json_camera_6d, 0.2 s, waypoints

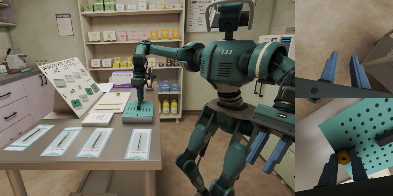R -37 2 965, 4 95 32, -30 31 -90, 24. L 238 138 373, -53 85 -5, -48 -26 84, 24. Base. Camera 367, -3 -95 -32
{"right": {"position": [-0.037, 0.002, 0.965], "rotation": [0.955, 0.062, -0.291, -0.296, 0.313, -0.903], "gripper": 0.024}, "left": {"position": [0.238, 0.138, 0.373], "rotation": [-0.696, -0.470, -0.543, -0.482, -0.255, 0.838], "gripper": 0.024}, "base": [0.000, 0.000, 0.000]}

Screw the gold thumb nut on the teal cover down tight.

{"right": {"position": [-0.037, 0.003, 0.964], "rotation": [0.714, 0.196, -0.672, -0.699, 0.256, -0.668], "gripper": 0.018}, "left": {"position": [0.238, 0.138, 0.373], "rotation": [-0.696, -0.470, -0.543, -0.481, -0.255, 0.838], "gripper": 0.024}, "base": [0.000, 0.000, 0.000]}
